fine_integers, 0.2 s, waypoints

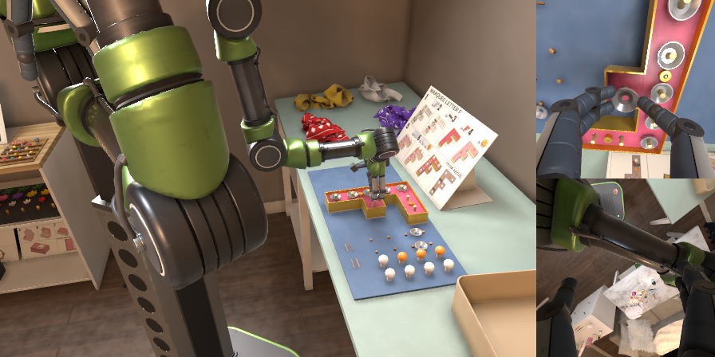R 234 -343 1600, 0 0 -100, 100 0 0, 126, tips 0 -75 146, 12 74 147, -12 74 147. L 357 497 889, 2 -2 -100, -52 85 -3, 28, tips 0 24 145, 12 -21 146, -12 -21 146. Base. Camera 624 -626 1736, -42 71 -56, 89 45 -9
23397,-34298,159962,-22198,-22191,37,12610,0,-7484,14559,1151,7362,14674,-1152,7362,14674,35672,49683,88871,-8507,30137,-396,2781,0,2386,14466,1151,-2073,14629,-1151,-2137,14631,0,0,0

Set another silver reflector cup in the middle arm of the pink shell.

23442,-34267,159965,-22202,-22198,30,12610,0,-7483,14560,1151,7360,14675,-1152,7360,14675,35766,49515,87698,-8353,30174,-387,1300,0,1410,14155,1151,-1264,14385,-1151,-1303,14386,5,5,-5
